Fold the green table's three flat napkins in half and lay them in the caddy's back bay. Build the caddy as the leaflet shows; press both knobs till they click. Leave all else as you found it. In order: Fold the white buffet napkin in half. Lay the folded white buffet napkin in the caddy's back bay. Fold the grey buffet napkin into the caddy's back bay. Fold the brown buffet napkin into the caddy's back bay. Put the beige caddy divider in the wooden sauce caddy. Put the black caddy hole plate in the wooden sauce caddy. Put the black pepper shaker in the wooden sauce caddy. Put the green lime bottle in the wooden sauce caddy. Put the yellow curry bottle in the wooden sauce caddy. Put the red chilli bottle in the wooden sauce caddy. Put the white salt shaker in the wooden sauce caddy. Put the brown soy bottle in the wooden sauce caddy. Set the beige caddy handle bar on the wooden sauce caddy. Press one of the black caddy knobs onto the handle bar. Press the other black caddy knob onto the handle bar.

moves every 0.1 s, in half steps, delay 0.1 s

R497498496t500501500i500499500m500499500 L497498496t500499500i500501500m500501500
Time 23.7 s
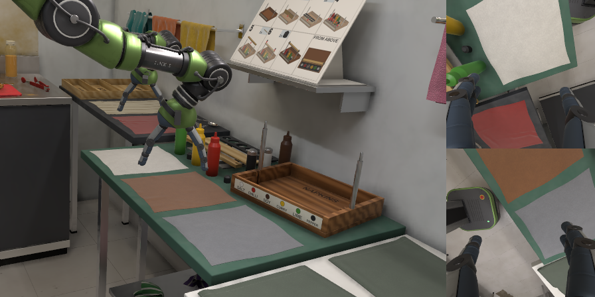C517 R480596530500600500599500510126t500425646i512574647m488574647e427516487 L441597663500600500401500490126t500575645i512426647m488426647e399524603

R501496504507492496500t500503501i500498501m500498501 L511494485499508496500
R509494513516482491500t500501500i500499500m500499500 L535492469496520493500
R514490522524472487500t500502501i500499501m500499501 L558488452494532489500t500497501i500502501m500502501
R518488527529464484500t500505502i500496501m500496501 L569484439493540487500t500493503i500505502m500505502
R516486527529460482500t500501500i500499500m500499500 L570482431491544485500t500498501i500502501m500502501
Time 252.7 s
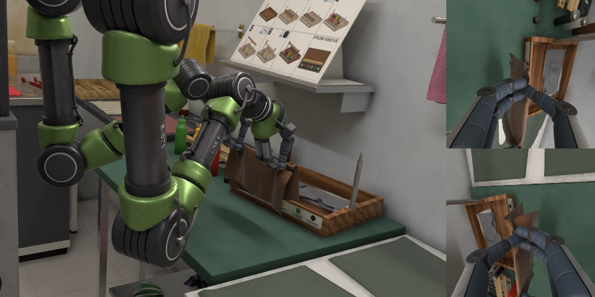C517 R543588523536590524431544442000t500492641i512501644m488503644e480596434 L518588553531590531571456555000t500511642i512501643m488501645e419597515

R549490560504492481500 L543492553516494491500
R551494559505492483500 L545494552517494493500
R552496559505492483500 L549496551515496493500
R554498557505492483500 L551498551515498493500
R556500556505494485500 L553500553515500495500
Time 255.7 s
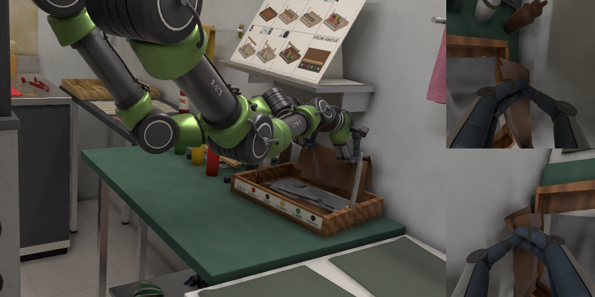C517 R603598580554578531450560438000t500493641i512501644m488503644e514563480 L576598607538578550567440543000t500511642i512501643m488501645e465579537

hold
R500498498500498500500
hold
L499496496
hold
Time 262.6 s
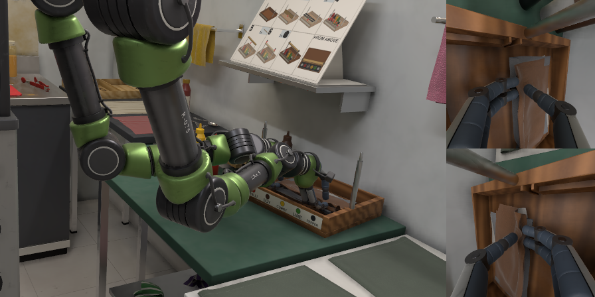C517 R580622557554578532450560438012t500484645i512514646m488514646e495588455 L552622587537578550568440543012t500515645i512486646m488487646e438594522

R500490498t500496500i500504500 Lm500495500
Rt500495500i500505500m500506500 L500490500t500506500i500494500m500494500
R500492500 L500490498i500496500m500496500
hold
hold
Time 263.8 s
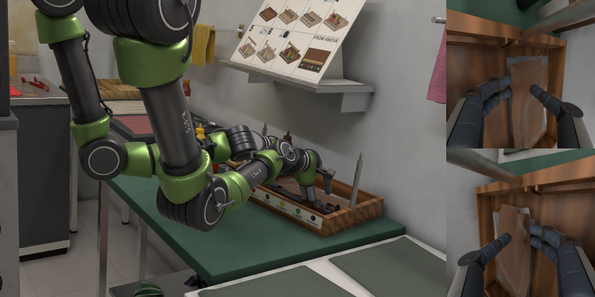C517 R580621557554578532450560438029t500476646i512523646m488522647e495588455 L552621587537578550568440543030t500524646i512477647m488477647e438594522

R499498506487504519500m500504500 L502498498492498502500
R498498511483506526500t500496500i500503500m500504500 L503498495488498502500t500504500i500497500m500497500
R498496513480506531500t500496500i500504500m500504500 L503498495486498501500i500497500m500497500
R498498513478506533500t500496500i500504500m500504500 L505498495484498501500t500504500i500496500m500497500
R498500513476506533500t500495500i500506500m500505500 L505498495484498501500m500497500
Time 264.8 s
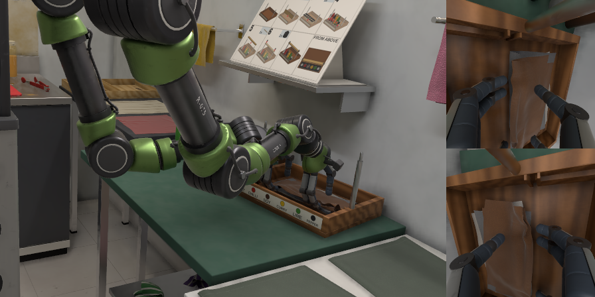C517 R579622561527596510432527432052t500465646i512534647m488534647e505576470 L554621586535585539568449553045t500531646i512470647m488469647e442592524

R498512500 L499510496
R498514498 L498512498
R498512498 L498512498
R498510498 L498512498
R500506500
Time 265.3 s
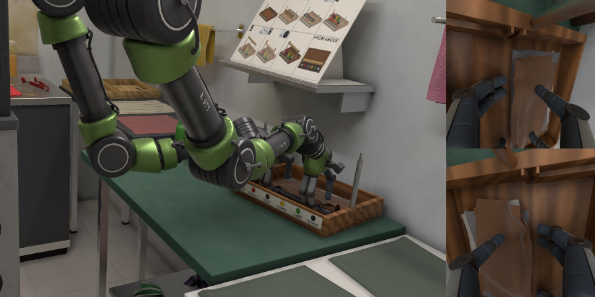C517 R579625561522597507430521432054t500464646i512535647m488535647e507574472 L554623586534586537568450554046t500532646i512469647m488469647e442592525

R502504502 L502504502
R505502503 L505500503
R507502507 L509500506
R510502508m500499500 L512500508
R512502508 L512500510
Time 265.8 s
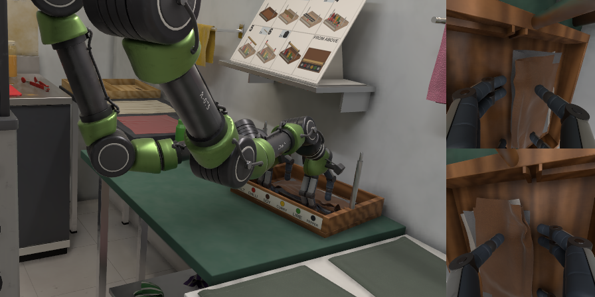C517 R579625562522597507430521432054t500464646i512535647m488536646e507573473 L554624586534587537568450554046t500532646i512469647m488469647e443592525

R512502508 L512500510
R512502510 L510498510m500499500
R512502510 L510498510
R512502508 L510500510
R510502508m500499501 L510500508
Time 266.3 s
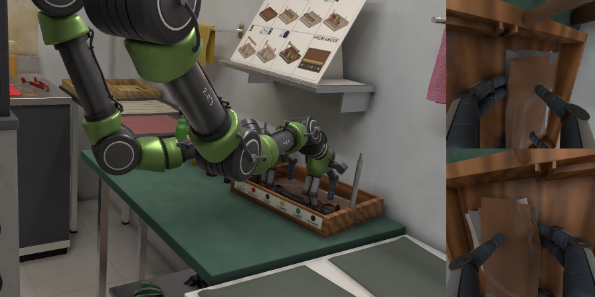C517 R582626564522597507430521432054t500464646i512535647m488535646e509570476 L557624588534587537568450554046t500532646i512469647m488469647e445591526

R509502506 L510500508
L507498505
R504502501
Lm500498500
hold
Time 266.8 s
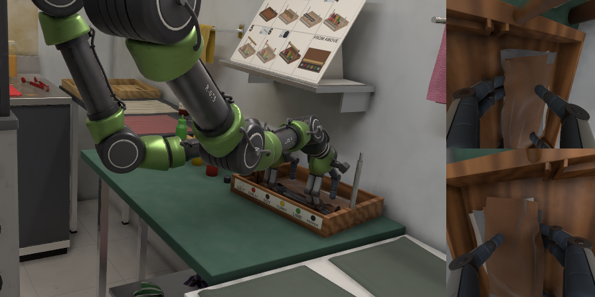C517 R583626565522597507430521432054t500464646i512535647m488536647e511567477 L558624590534587537568450554046t500532646i512469647m488469646e447590527

hold
R497486496 L497482496
R495468493t500501500i500499500 L493464493t500501500
R485442485505504497500m500498500 L480442482498498500500
R472424471511506496500m500499500 L466428470494498501500t500502500i500498500m500499500
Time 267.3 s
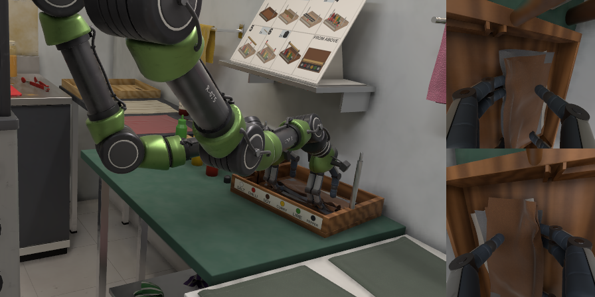C517 R583624565522597507430521432053t500464646i512535647m488535647e511568477 L558622590534587537568450554047t500532646i512469647m488468646e447590527

R456420452519510492500t500504499i500497499m500496499 L453424456491498504500
R445424440527512491500t500503500i500497500m500497500 L445428448487498507500t500502500i500497500m500498500
R437430431530512488500t500504500i500497500m500497500 L442434442486498511500t500502500
R435434427532510486500t500502500 L443436440484498511500t500503500i500497500m500498500
R433438428531508482500t500503500i500498500m500497500 L449438439482502514500t500502500i500498500
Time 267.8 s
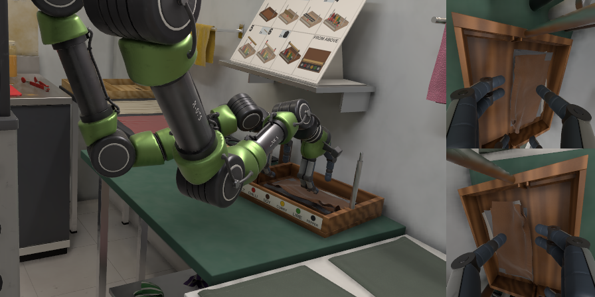C517 R575609556529594519427534440046t500468645i512532646m488531647e502580466 L549608581530590532568456558052t500535646i512466647m488466646e443592525

R430440426530506476500t500501500i500498500m500498500 L453438436481504516500t500502500i500498500m500497500
R429444429528506468500t500503500i500498500m500497500 L458440435479508518500
R429446430527506464500t500501500i500498500m500499500 L464442434479508518500t500502500i500498500
R428452433527508460500t500503500i500498500m500497500 L469446437479510518500
R428456437525508460500t500501500i500498500m500499500 L476450440481510518500t500502500i500498500m500498500
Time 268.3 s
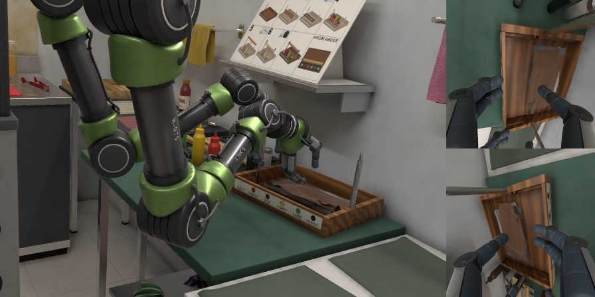C517 R562598543546582535434558452040t500471645i512529646m488528647e487592446 L540597569522596519574471561057t500538646i512464647m488464646e443592524

R427462439525508460500t500503500i500498500m500497500 L481456445483508518500
R426466443527508460500t500500501i500501500m500499500 L484462448487508515500t500502500i500498500
R424468446527508460500t500500501i500499500 L486468450488506513500t500501500
R424470448526506458500t500501500i500500501 L489470453488506513500t500501500m500499500
R425472452526504458500t500501499i500498500 L491474455490504512500
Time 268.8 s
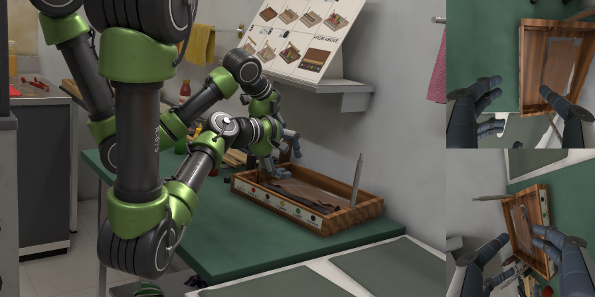C517 R549590532567560543449580468037t500473646i512528646m488526647e475597426 L536590559513599509580485559061t500539646i512462647m488462646e449590524

R427476453526502458500i500497500m500499500 L494476458490504512500
R430480455526500458500i500498500 L495480462492504510500
R433482458526500458500i500499500 L497482464494504509500t500501500i500499500m500499500
R438486463525500460500t500503499i500498499m500497499 L500486469495504507500
R445490470522500465500t500499500i500499500m500499500 L501490475497504507500
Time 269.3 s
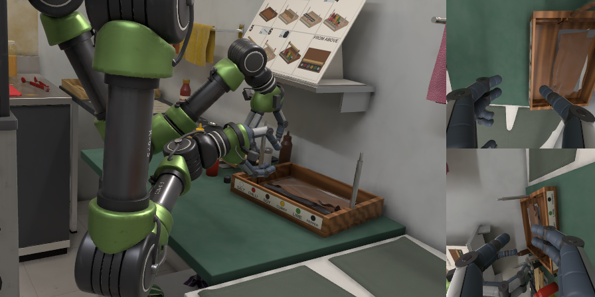C517 R536586524580532550473595483034t500474645i512525647m488525647e471596410 L535586551506600503582494557062t500540646i512461647m488461646e454588524

R458492476517500472500t500502500i500497500m500498500 L503494483
R470496482512500479500t500499501i500500501m500501501 L502496487
R482496489m500501500 L502498491
Ri500501500
hold
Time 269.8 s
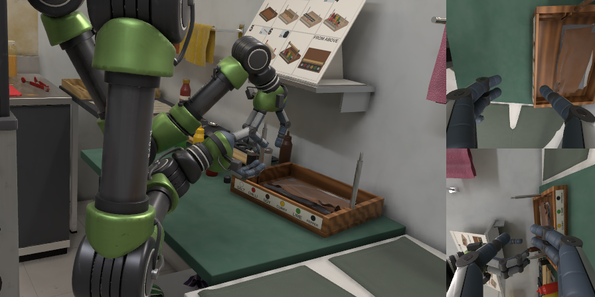C517 R529584520584514552488599493033t500474645i512524647m488524647e471595403 L536585548503600502583496556063t500540646i512461647m488461646e456587523

hold
hold
hold
hold
R498500500 L496500501
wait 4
L510498508
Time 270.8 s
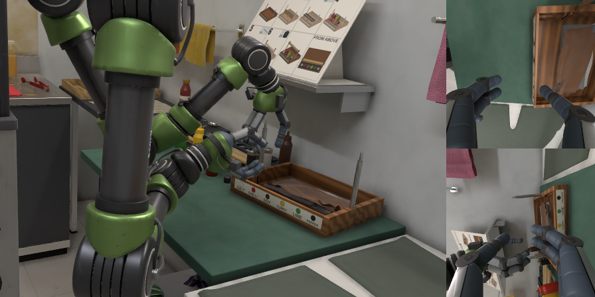C517 R529584520584514552488599493033t500474646i512524647m488525646e472595403 L536585548503600502583496556063t500540646i512461647m488461646e456587523

L522500518
L541504533501500496500
L555510542503498493500
L563518551506498491500
L567522552508498490500
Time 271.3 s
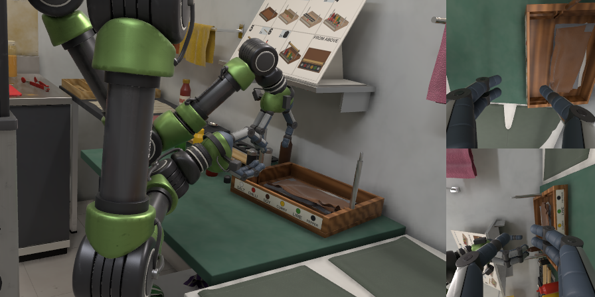C517 R529584520584514552488599493033t500474646i512524647m488525646e472595404 L542586553505600503583495556063t500540646i512461647m488461646e459585525

L565530552510498488500
L565534550509498486500
L561544549511498484500
L558550546513498481500
L553558540516496478500
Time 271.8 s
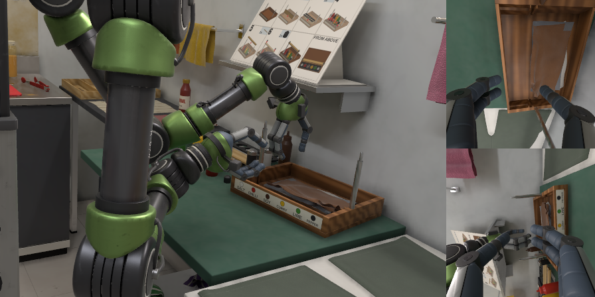C517 R529584520584514552488599493033t500474646i512524647m488525646e472595403 L555593563512599508581485557063t500540646i512461647m488461646e462583527

L548566535518496476500
L538576529519498474500
L531584520521500471500
L524588516521500471500
L518590511521500471500
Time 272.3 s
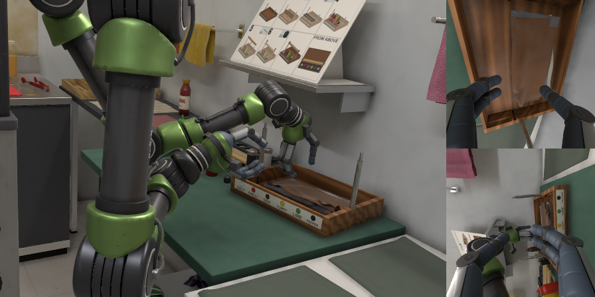C517 R529584520584514552488599493033t500474646i512524647m488525646e472595403 L565606570527594520576466555063t500541646i512461647m488461646e458585526

L514584509518500476500
L512574508513502481500
L510556508508502488500
L507542507505500493500
L508524509503500495500
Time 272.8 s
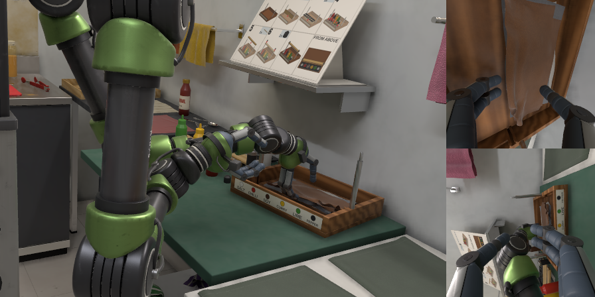C517 R529584520584514552488599493033t500474646i512524647m488525646e472595403 L568621572539588528571452551063t500541646i512461647m488461646e451589524

L511512512
L513504514
L515500515
L515500515
L517498515
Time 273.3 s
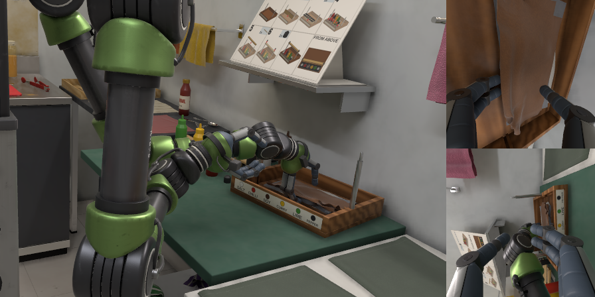C517 R529584520584514552488599493033t500474646i512524647m488525646e472595403 L571623574541587529570450551063t500541646i512461647m488461646e452588525

L515498513
L513498512
hold
hold
L500498502
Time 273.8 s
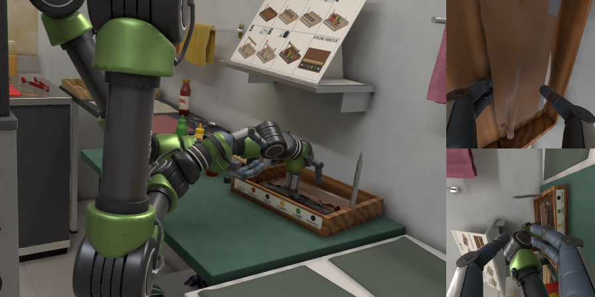C517 R529584520584514552488599493033t500474646i512524647m488525646e472595403 L573623577540587529570450551063t500541646i512461647m488461646e456587526

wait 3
L495498497
L491498494
L483498487
L480496484
L478494480
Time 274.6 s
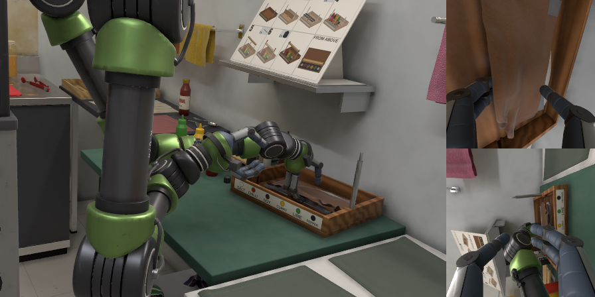C517 R529584520584514552488599493033t500474646i512524647m488525646e472595403 L573623576540587529570450551063t500541646i512461647m488461646e455587526

L478494480
L480488482
L482484483
L487484488
hold
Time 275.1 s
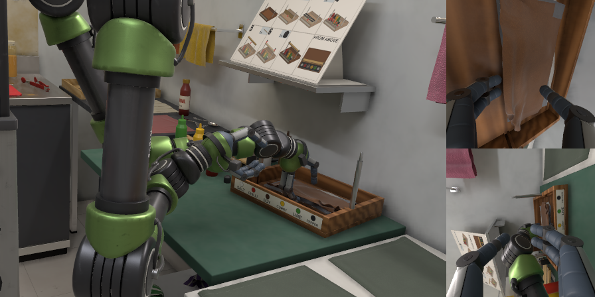C517 R529584520584514552488599493033t500474646i512524647m488525646e472595403 L569622573541587529570450551063t500541646i512461647m488461646e451589524

hold
hold
hold
L507496493502498500500
L516494489
L526494487
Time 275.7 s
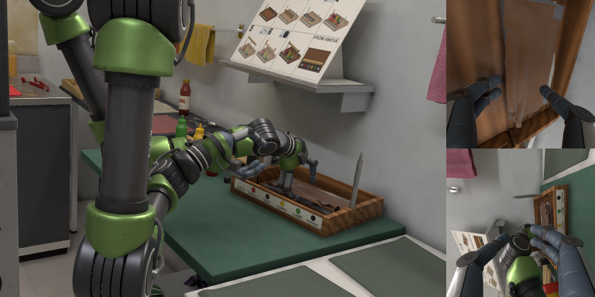C517 R529584520584514552488599493033t500474646i512524647m488525646e472595404 L568621572540587529570450551063t500541646i512461647m488461646e450589524

L533496489
L532498498
L530498506
L523496514
L517496515
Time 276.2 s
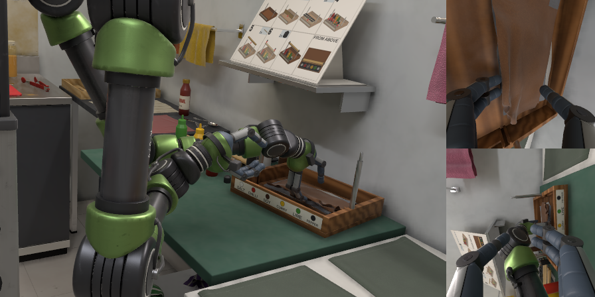C517 R529584520584514552488599493033t500474646i512524647m488525646e472595404 L574620571540586530570450551063t500541646i512461647m488461646e456587524

L511496512
hold
hold
hold
hold
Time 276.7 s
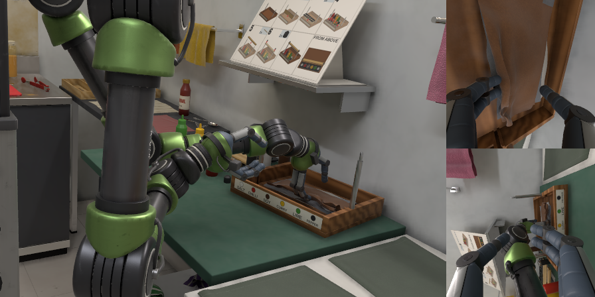C517 R529584520584514552488599493033t500474646i512524647m488525646e472595403 L577620573540586530570450551063t500541646i512461647m488461646e458585525

L490490492498500500500
L483478485496502503500
L471458479491502508500
L463438477489502515500
L459424478484500522500
L459418478481500526500
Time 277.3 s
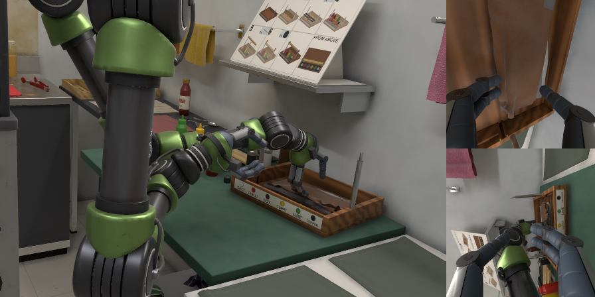C517 R529584520584514552488599493033t500474646i512524647m488525646e472595403 L573615571538589527572453552063t500541646i512461647m488461646e457586525

L456418476481500528500
L452422473481502526500
L445430468482502524500
L440436463484502524500
L435440460486502521500
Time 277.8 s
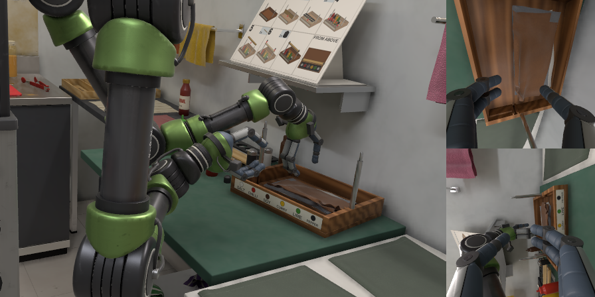C517 R529584520584514552488599493033t500474646i512524647m488525646e472595403 L565601566523596516578472556063t500541646i512461647m488461646e460584526

L433444458487502519500
L430450457487502517500
L428456455489502516500
L426462454489504515500
L426466454491502514500
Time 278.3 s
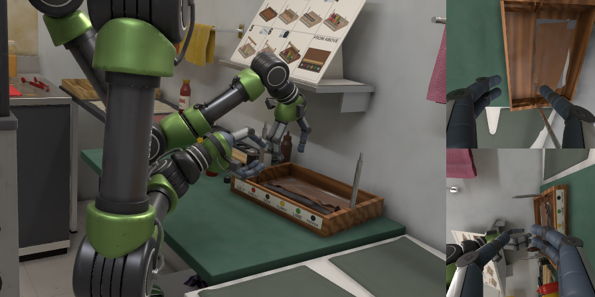C517 R529584520584514552488599493033t500474646i512524647m488525646e472595403 L552590558511599507581487557063t500541646i512461647m488461646e461584526

L430474455492502512500
L437480460494502509500
L449488467
L463490477
L476494484498500502500
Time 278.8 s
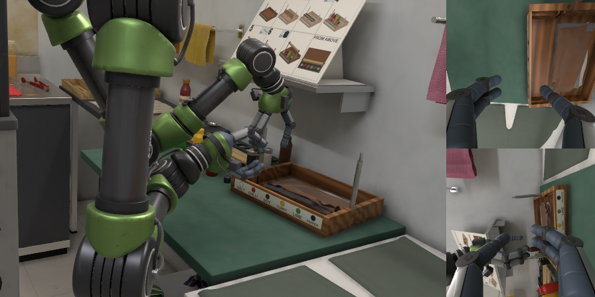C517 R529584520584514552488599493033t500474646i512524647m488525646e472595403 L539586550505600503583495556063t500541646i512461647m488461646e457586524

L486496493
hold
hold
hold
hold
B500504500
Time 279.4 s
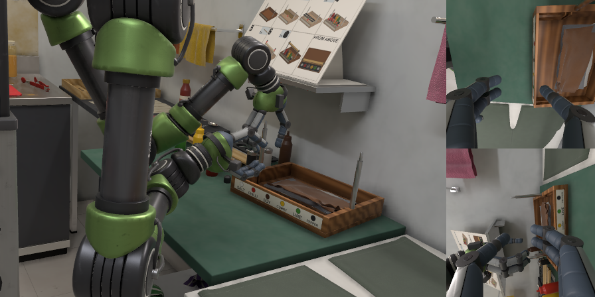C517 R529584520584514552488599493033t500474646i512524647m488525646e472595404 L536585548503600502583496556063t500541646i512461647m488461646e456587523

B501511500
B503520500
B504529500
B505537500
B505544500
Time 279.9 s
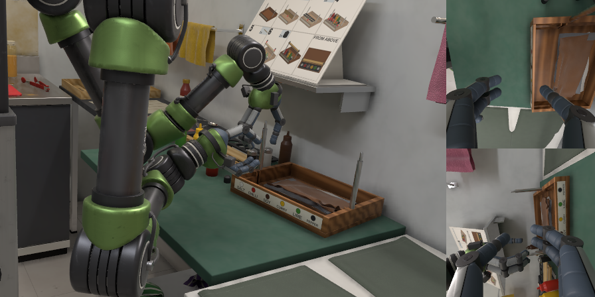C517 R525584527584514552488599493033t500474646i512524647m488525646e469595410 L532585556503600502583496556063t500541646i512461647m488461646e453587530

B506551500
B507557500
B507562500
B508567500
B508571500
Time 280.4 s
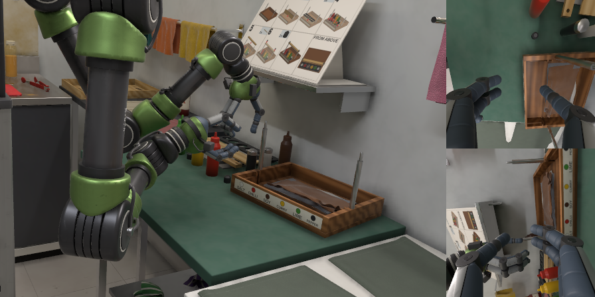C517 R515584550584514552488599493033t500474646i512524647m488525646e457595434 L522585578503600502583496556063t500541646i512461647m488461646e442587554

B509573500
B509574500
B509575500
B509575500
B509573500
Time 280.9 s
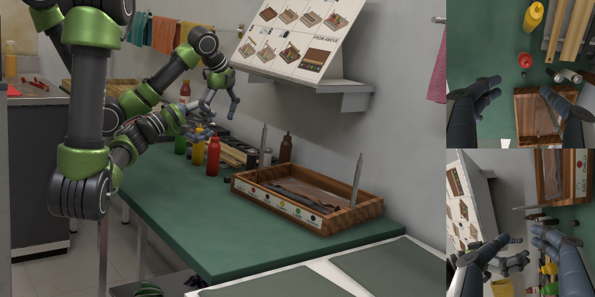C517 R497584588584514552488599493033t500474646i512524647m488525646e441595468 L504585616503600502583496556063t500541646i512461647m488461646e426587588

B509571500
B508568501
B507563501
B507557500
B506552500
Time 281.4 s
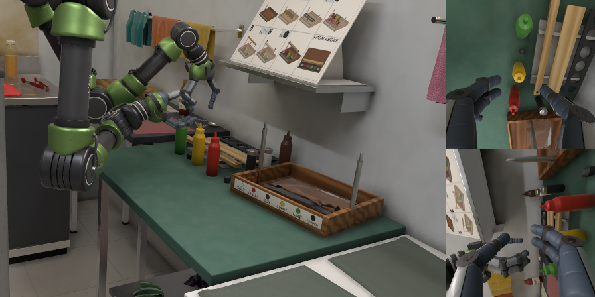C517 R482584620584514552489599492033t500474646i512524647m488525646e426595501 L489585648504600502583496556063t500541646i512461647m488461646e410587620

B505545500
B504538500
B504530500
B503522500
B502512500
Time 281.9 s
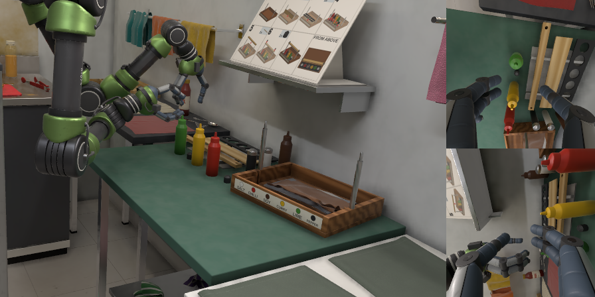C517 R473584639584514552489599493033t500474646i512524647m488525646e417595521 L480585667504600502583496556063t500541646i512461647m488461646e401587640

hold
hold
hold
hold
hold
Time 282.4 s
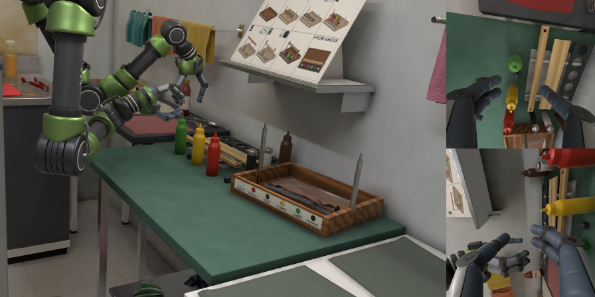C517 R473584639584514552488599493033t500474646i512524647m488525646e415595523 L480585668503600502583496556063t500541646i512461647m488461646e400587643

L509500515498500500500
L524502528498500502500
L546506548497500505500
L562514565495500507500
L574524575495500507500
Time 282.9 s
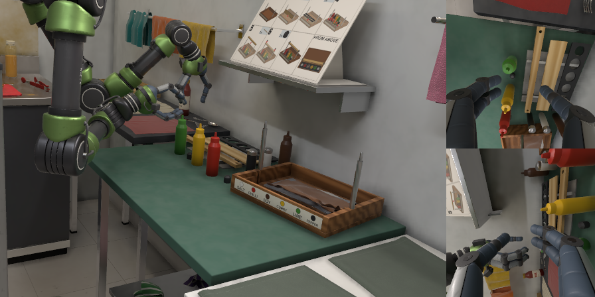C517 R472584640584514552488599493033t500474646i512524647m488525646e415595523 L484586672502600501583498556063t500541646i512461647m488461646e402585645

L578534574
L575548569
L571562559
L563578551
L557590542
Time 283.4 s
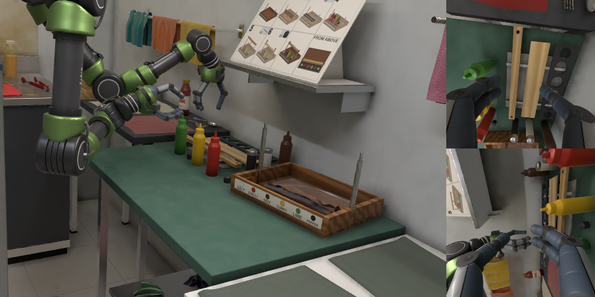C517 R473584640584514552488599493033t500474646i512524647m488525646e415595523 L497593685498600498583502556063t500541646i512461647m488461646e412578652

L547600529
L540606515
L531602500
L525590491
L518570486
